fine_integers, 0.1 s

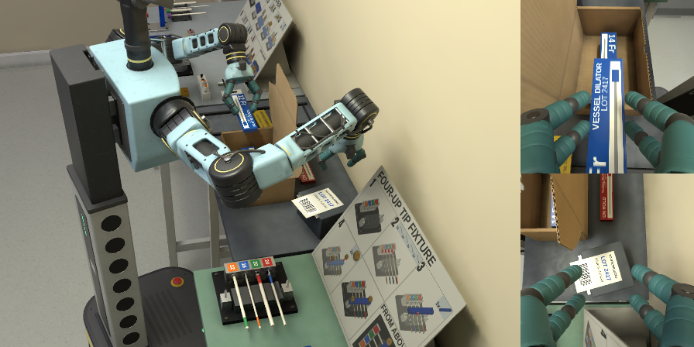R 390 -408 231, 12 41 -91, 96 -28 0, 51, tips 19 -34 131, 19 33 131, -19 33 131, -19 -33 131. L 353 5 147, -15 -63 -76, -97 25 -2, 35, tips 19 26 131, 19 -25 131, -19 -27 131, -19 27 131. Base. Camera -372 -1390 1157, 38 68 -62, 88 -48 2
38989,-40809,23145,-22649,-17077,-5030,5065,1858,-3359,13107,1857,3327,13133,-1857,3327,13133,-1857,-3327,13133,35263,471,14748,15446,-20046,5900,3484,1857,2579,13093,1857,-2525,13120,-1857,-2660,13139,-1857,2669,13114,0,0,0

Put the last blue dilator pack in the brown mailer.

39004,-40833,23145,-22648,-17080,-5061,5068,1858,-3320,13125,1857,3360,13146,-1857,3360,13146,-1857,-3360,13147,33339,-6167,14602,15365,-20001,5940,3486,1857,2512,13099,1857,-2532,13126,-1857,-1578,12920,-1857,1559,12890,-15,-3,1
